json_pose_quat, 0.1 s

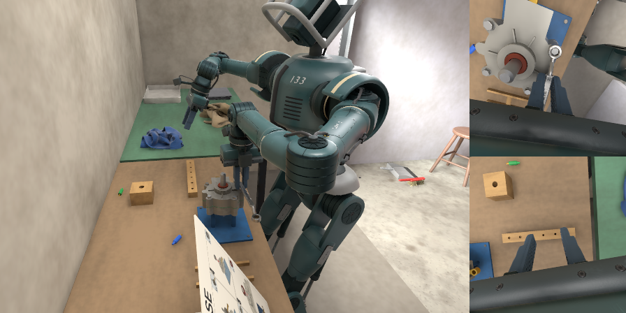R 371 -261 210, 40 -4 -92, -9 -100 0, 40. L 306 105 146, -1 1 -100, -99 11 1, 11. Base. Camera 606 782 598, -34 -83 -44, -93 37 2
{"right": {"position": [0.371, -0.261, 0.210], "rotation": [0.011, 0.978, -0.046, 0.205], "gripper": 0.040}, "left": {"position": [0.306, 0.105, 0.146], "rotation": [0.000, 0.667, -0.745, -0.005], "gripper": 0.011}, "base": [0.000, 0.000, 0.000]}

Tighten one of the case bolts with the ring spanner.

{"left": {"position": [0.312, 0.103, 0.146], "rotation": [-0.002, 0.609, -0.793, -0.004], "gripper": 0.000}}
